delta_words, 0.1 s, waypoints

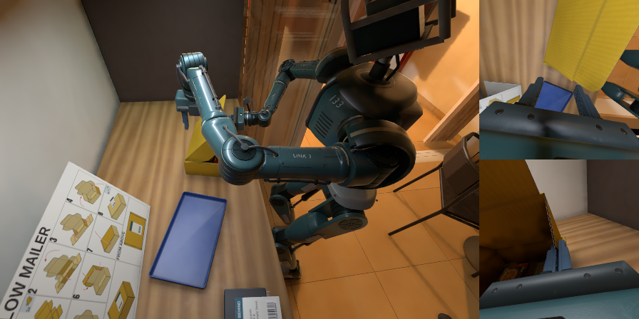R -61 633 810, -99 11 3, 3 -2 100, 2. L -110 490 586, -2 100 4, 100 2 2, 60. Base. Camera 743, 4 74 67, 100 -6 0

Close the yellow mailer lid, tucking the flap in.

R right 0 tipaway 0 close 2 L right 14 down 5 away 52 tipnear 1 cw 2 tipright 1 B500500500
